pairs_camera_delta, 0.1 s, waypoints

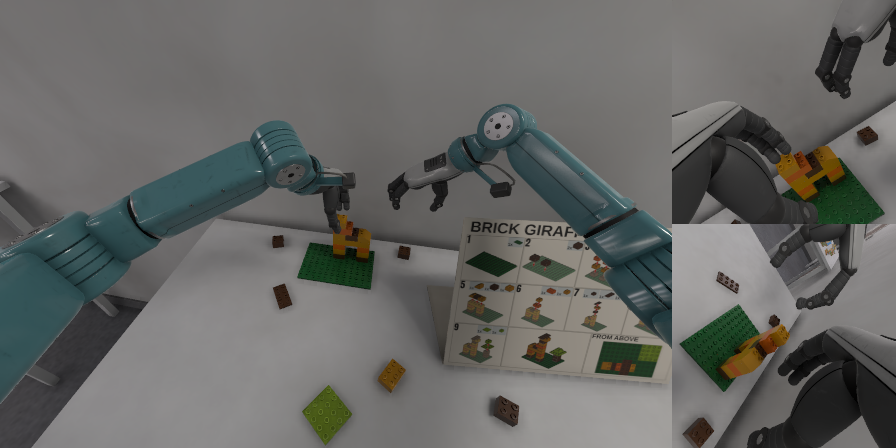R 176 -43 594, 5 55 83, -98 -11 14, 64, tips 15 7 124, 21 86 126, 4 86 126. L 9 -17 552, 25 75 62, -20 66 -72, 56, tips 15 -11 124, 21 -83 126, 4 -82 125. Base. Head 2 42. Camera 573, 0 -74 -67

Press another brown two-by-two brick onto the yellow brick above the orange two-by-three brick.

R: position x=+0 y=+0 z=-1 grip=+1 thumb thumb_x=-1 thumb_y=+0 thumb_z=+0 index index_x=+0 index_y=+0 index_z=+0 middle middle_x=+0 middle_y=+0 middle_z=+0 | L: position x=+0 y=+0 z=+0 rotation rx=-0.6 ry=-0.6 rz=+0.2 grip=-1 thumb thumb_x=+0 thumb_y=+0 thumb_z=+0 index index_x=+0 index_y=+0 index_z=+0 middle middle_x=+0 middle_y=+0 middle_z=+1 | base forward=+5 left=+26 turn_left=-1.0 | head pan=+0.1 tilt=+0.0
